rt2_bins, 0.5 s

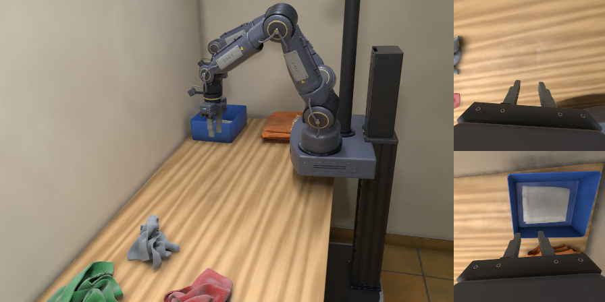R 554 -327 241, 0 0 -100, -6 -100 0, 36. L 442 202 252, 0 0 -100, -34 -94 0, 38. Base. Camera 70 1553 809, 22 -88 -41, -98 -22 -5

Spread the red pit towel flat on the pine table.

0 128 128 128 128 128 128 171 128 128 128 128 128 128 167 114 216 131
